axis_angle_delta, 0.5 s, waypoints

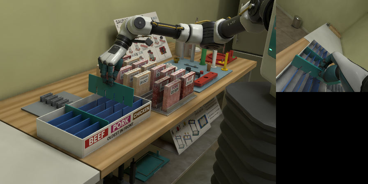R 452 -433 160, 10 2 -99, 70 71 9, 0, tips 15 40 124, 24 52 125, 6 54 125, -10 38 59, -22 42 51. Base. Camera 579 782 638, -17 -91 -39, -98 16 6

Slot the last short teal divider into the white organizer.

position: 0.0 0.1 -1.6; rotation: -0.03 -0.44 -0.90 3.4; thumb: 0.4 2.4 -1.0; index: -0.4 -1.3 -0.6; middle: -0.1 -1.1 -0.6; ring: 0.0 0.0 0.0; little: 0.0 0.0 0.0
base: 0.0 0.0 0.0
